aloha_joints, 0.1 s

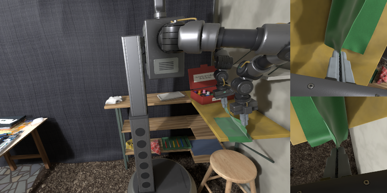R joints 87 30 -126 119 -57 -32 87, 434 -232 102, 21 -1 -98, 98 -5 21, 2. L joints 87 -9 -123 96 -60 -18 101, 445 -19 101, 21 -2 -98, -98 6 -21, 2. Torso joints 837. Base. Camera -72 -891 548, 0 93 -36, 100 -4 -8
[1.524, -0.157, -2.147, 1.678, -1.044, -0.315, 1.764, 0.02, 1.515, 0.528, -2.192, 2.083, -0.996, -0.560, 1.520, 0.02, 0.837, 0.000, 0.000, 0.000]

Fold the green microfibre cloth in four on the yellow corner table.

[1.468, -0.156, -2.138, 1.708, -1.091, -0.415, 1.790, 0.00, 1.442, 0.542, -2.163, 2.116, -1.028, -0.671, 1.551, 0.01, 0.836, 0.000, 0.000, 0.000]
